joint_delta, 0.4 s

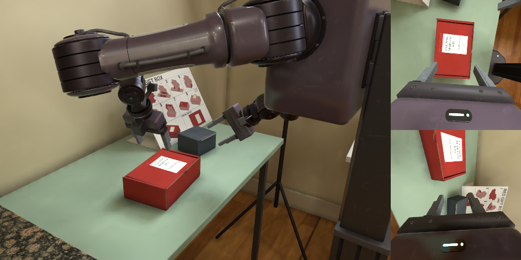R joints 29 62 -98 127 48 -47 -45, 403 -158 165, 78 13 -61, 60 10 79, 60. L joints 76 44 -93 100 -56 0 62, 482 73 195, 6 -42 -91, -99 -16 1, 90. Torso joints 847. Base. Camera -161 763 632, 53 -75 -39, -81 -58 1

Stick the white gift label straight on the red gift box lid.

done
